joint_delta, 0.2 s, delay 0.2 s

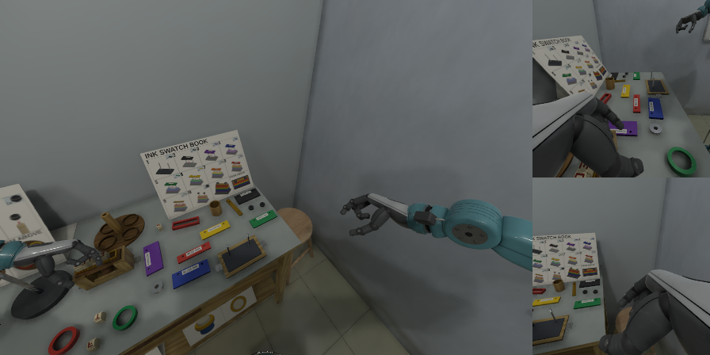R joints 14 80 -28 126 73 -29 55, 409 -235 248, 0 67 -74, 100 0 0, 33, tips 15 14 124, 15 80 126, 6 43 74. L joints 20 61 -10 47 112 -93 -59, 339 502 131, -33 -50 -80, -83 56 -1, 34, tips 15 -13 124, 15 -80 126, 6 -44 74. Torso joints 407. Base. Camera 122 -2 653, 76 -2 -65, -2 -100 0

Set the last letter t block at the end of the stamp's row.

R500500500500501500499501t500499500i500500500m500500500 L631464411411406375362501t500500500i500500500m500500500
